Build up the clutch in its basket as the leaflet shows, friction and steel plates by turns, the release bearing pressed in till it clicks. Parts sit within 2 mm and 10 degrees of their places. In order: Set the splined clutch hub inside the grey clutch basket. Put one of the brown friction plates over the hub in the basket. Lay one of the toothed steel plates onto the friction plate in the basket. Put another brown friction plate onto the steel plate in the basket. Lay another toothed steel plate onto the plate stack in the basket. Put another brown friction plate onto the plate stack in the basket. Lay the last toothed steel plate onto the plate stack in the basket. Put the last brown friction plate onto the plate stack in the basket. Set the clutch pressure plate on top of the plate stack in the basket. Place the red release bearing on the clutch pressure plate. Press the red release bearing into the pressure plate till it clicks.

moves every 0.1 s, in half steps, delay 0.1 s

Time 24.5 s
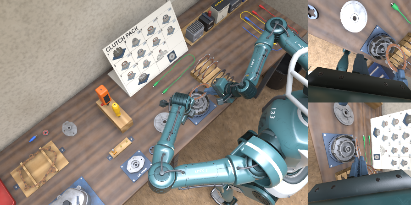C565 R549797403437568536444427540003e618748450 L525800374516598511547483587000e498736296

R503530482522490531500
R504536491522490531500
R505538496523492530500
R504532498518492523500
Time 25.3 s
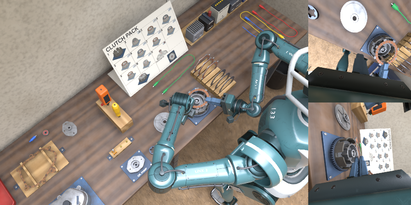C565 R551808399414532540471405513003e613760444 L525800374516598511547483587000e498736296

hold
R499502502
R497504500
R497508500
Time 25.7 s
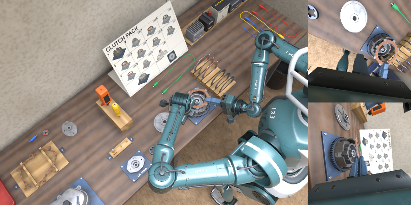C565 R550809399414531540472405513003e613759444 L525800374516598511547483587000e498736296

R496512499
R497518500
R500520500
R500522500
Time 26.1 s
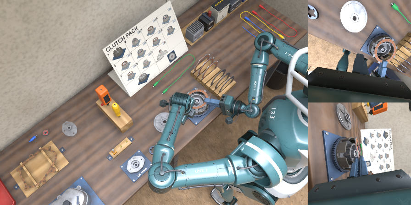C565 R550811399413531540472405513003e613761444 L525800374516598511547483587000e498736296

R500522500
R500518500
R499512502
R499506502
